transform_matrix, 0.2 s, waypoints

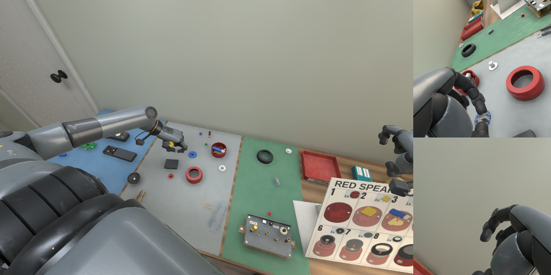R 591 -180 1164, 49 0 -87, 82 34 46, 26, tips 17 17 108, 27 75 109, 6 44 74, -13 40 67. L 424 422 903, 2 -9 -100, -62 78 -8, 2, tips 17 -32 107, 25 -57 109, 6 -44 66, -13 -42 58. Base. Camera 114 45 1516, 55 38 -74, 57 -82 0
right matrix: -0.301 0.817 0.492 0.591 0.939 0.344 0.003 -0.180 -0.167 0.463 -0.870 1.164; gripper: 0.026; thumb: 0.017 0.017 0.108; index: 0.027 0.075 0.109; middle: 0.006 0.044 0.074; ring: -0.013 0.040 0.067
left matrix: -0.785 -0.619 0.023 0.424 -0.618 0.781 -0.086 0.422 0.035 -0.082 -0.996 0.903; gripper: 0.002; thumb: 0.017 -0.032 0.107; index: 0.025 -0.057 0.109; middle: 0.006 -0.044 0.066; ring: -0.013 -0.042 0.058
base: 0.000 0.000 0.000

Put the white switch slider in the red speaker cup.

right matrix: -0.301 0.817 0.492 0.591 0.939 0.344 0.004 -0.180 -0.166 0.463 -0.871 1.164; index: 0.026 0.075 0.109; middle: 0.006 0.044 0.075; ring: -0.013 0.040 0.066
left matrix: -0.615 -0.786 0.061 0.446 -0.788 0.609 -0.090 0.398 0.034 -0.103 -0.994 0.903; gripper: 0.000; thumb: 0.017 -0.035 0.106; index: 0.025 -0.053 0.108
